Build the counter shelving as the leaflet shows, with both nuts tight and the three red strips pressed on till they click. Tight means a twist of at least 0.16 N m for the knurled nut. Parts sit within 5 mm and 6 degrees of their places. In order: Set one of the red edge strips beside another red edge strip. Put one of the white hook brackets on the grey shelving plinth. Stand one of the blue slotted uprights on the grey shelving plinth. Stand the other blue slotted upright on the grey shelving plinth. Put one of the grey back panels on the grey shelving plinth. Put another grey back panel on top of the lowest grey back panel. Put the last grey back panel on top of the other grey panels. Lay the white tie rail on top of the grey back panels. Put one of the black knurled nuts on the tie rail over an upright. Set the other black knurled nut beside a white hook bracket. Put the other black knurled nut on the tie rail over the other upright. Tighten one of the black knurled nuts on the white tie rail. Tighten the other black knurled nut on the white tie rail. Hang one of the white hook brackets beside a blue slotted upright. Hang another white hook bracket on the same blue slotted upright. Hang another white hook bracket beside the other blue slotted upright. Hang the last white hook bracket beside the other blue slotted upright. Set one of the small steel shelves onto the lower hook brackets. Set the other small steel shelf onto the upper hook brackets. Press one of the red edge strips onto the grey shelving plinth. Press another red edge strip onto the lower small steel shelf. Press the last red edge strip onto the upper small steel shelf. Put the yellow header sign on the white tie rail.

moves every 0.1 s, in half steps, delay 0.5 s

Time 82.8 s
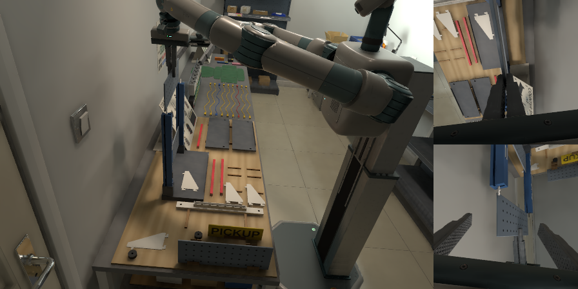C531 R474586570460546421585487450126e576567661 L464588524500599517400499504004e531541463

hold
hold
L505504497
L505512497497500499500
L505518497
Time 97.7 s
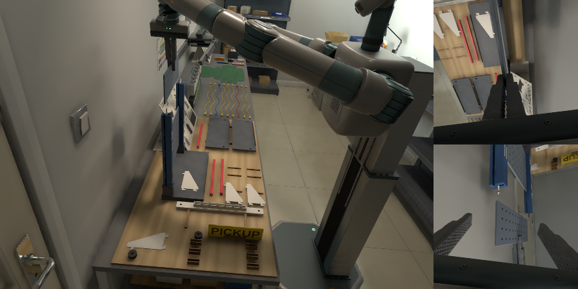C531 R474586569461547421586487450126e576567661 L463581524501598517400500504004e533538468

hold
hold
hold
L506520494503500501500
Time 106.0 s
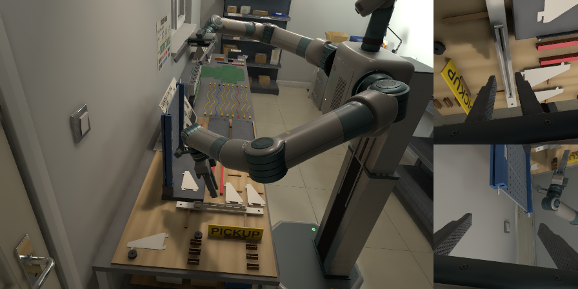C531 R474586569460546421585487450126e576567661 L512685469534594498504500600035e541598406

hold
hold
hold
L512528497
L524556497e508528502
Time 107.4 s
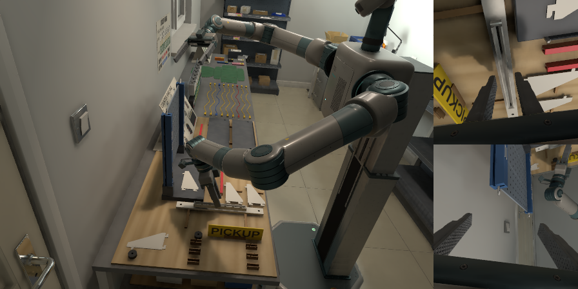C531 R474586569460546421585487450126e576567661 L517698469535594498504501600035e543605407

hold
hold
L502494499
L502474499
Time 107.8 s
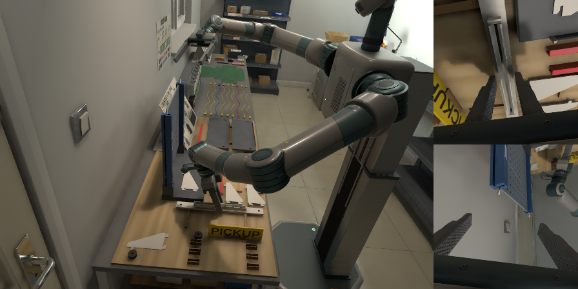C531 R474586569460546421585487450126e576567661 L519702469534594498504500600035e544607407

L502450499
L502428499
L502422499
L502442499
hold
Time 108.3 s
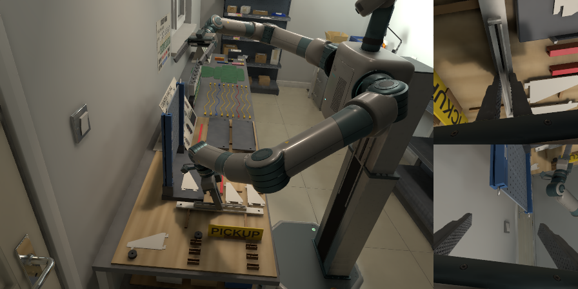C531 R474586569460546421585487450126e576567661 L519702469534594498504500600016e544607407

L502488499
hold
hold
hold
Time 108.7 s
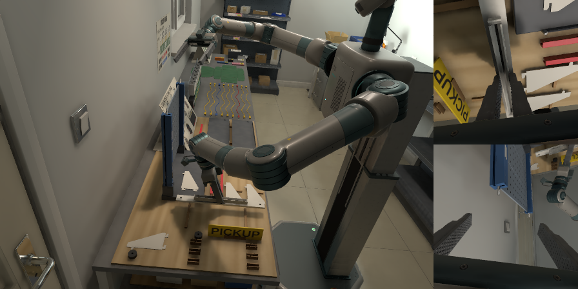C531 R474586569460546421585487450126e576567661 L519692469534594498504500600016e543603405

hold
hold
L503496498
hold
hold
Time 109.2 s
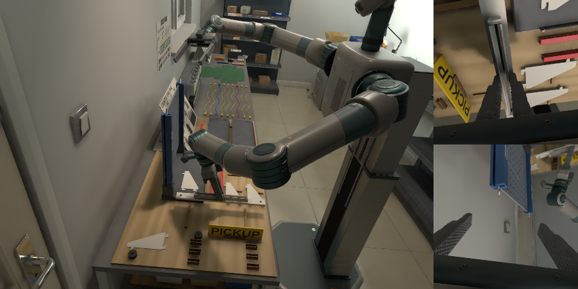C531 R474586569461547421585487450126e576567661 L518690469534594498504500600016e543601404

hold
L490454511500484500500
L480410524500470500500e489456497
L470370535501458502500e485438495
L469358537500454500500e485432498
L469356537502452499500e486432499
L469356537502452499500
L466356537500452500500
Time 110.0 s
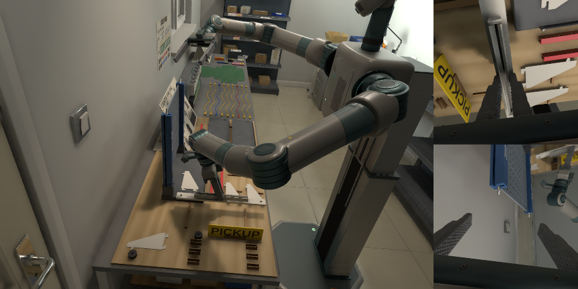C531 R474586569460546421585487450126e576567661 L519689470534594499502501600016e543601404

L467356539500452500500
L467356539500452500500e487430513
L466358537500452500500e488426514
L466358537500452500500
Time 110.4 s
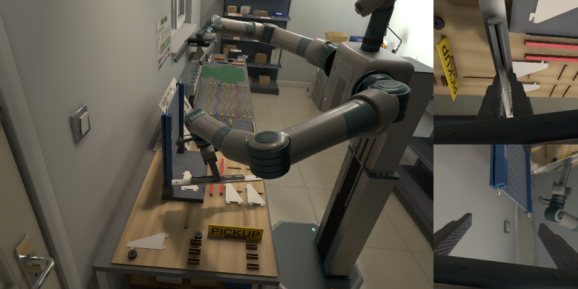C531 R474586569460546421585487450126e576567661 L514671475533594506481500598016e541590402

L466356537500452500500
L466356537502452499500
L466356537502452499500e490426530
L466356537500452500500e492420533
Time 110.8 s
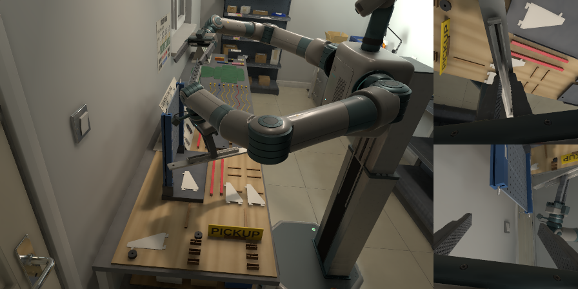C531 R474586569460546421585487450126e576567661 L507645482530594516452500588016e539579403

L464358538500452500500e494418536
L460366543500452500500e493420546
L452380548501452502500
L434416565501452502500
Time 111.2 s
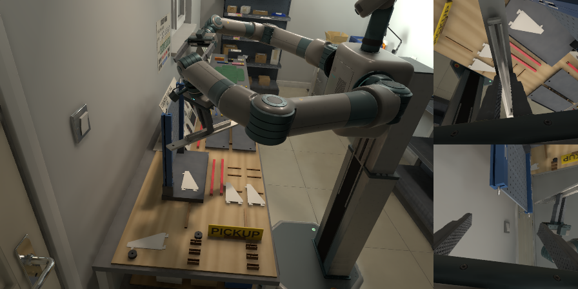C531 R474586569460546421585487450126e576567661 L501622488524594524430500571016e538567405

L419456582501454502500
L408496595500458500500
L402522601501462502500
L401536602501464502500e469512638
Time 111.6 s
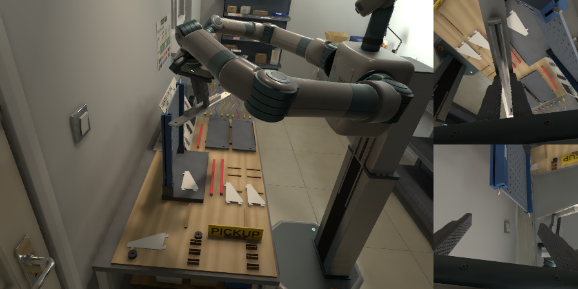C531 R474586569460546421585487450126e576567661 L495600494517594529413501549016e537554410

L405540595501466502500e478514637
L433528566499474503500
L465516535
L489504509
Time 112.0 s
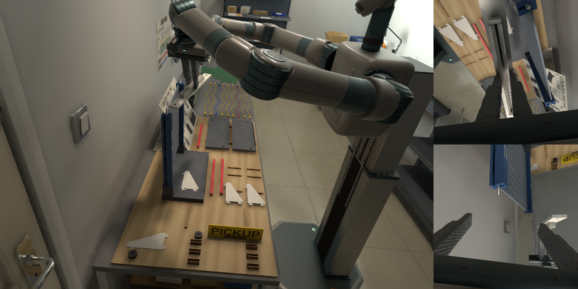C531 R474586569460547421585487450126e576567661 L483590507509594533403501525016e534547424

hold
hold
hold
L503510498
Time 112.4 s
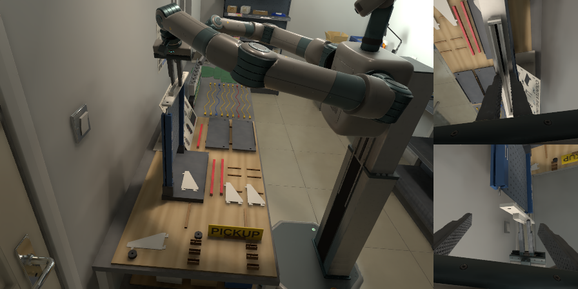C531 R474586570460546421585487450126e576567661 L467596522504594534400502507016e529548444

L503520498
L504524495
L504520495
L504516495
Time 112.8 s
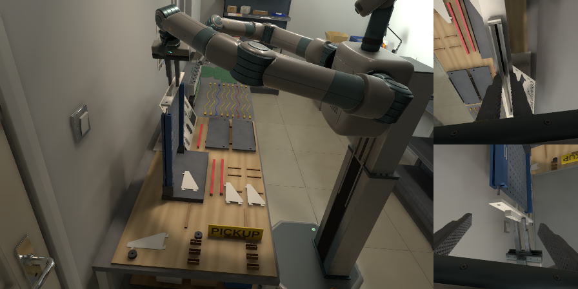C531 R474586569460547421585487450126e576567661 L466596524501594534400500504016e529549446

L505514497
L503508498
hold
hold
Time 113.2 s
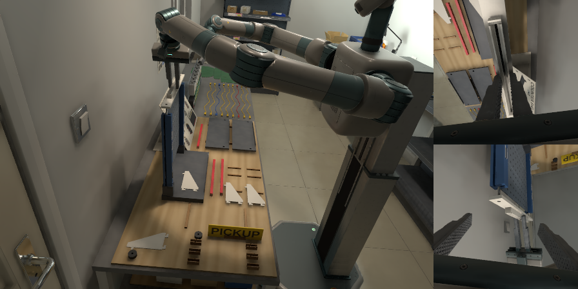C531 R474586570460546421585487450126e576567661 L466599524501594534400500504016e529550446

hold
hold
hold
hold
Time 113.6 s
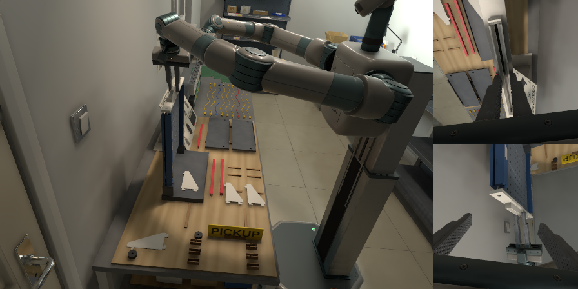C531 R474586569460546421585487450126e576567661 L466602524502594534400500504016e529552445

L504496495
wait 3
L505510497
L505522497
L503524498
hold
hold
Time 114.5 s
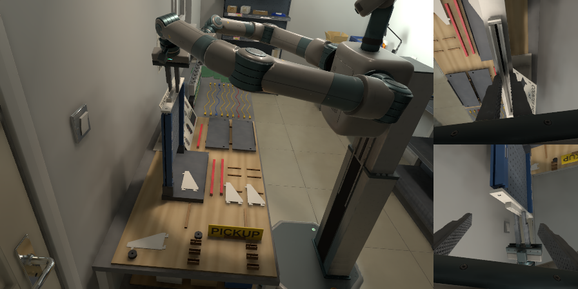C531 R474586570460546421585487450126e576567661 L466602524502594534400500504016e529552445

hold
L505500497501500502520
hold
hold
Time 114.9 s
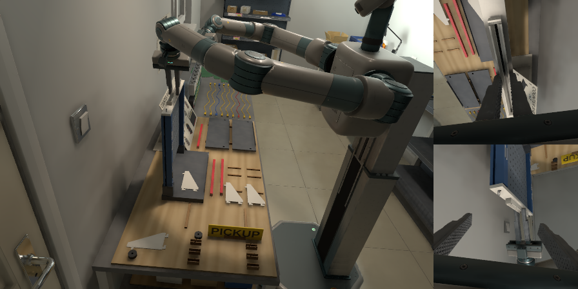C531 R474586569460546421585487450126e576567661 L466606524502594534400500504016e528554444

hold
L503490498
L503454498
L503418498
L503420498e506456529
